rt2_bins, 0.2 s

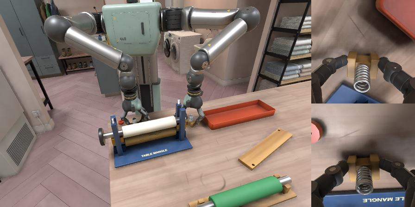R 422 32 30, 0 0 -100, -38 92 1, 40, tips 0 -29 144, 23 79 145, 0 29 145, -23 78 145. L 381 326 30, -1 0 -100, 59 81 0, 40, tips 0 30 144, 23 -78 145, 0 -28 146, -23 -89 140. Base. Camera 1071 243 544, -85 -12 -52, -11 99 -5

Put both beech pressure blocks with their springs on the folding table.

0 128 128 125 128 128 128 203 128 111 135 128 127 128 128 151 140 128 128 128 128 127 125 128 128 128 203 128 145 135 128 128 128 128 105 141 128 128 128 128 128 128
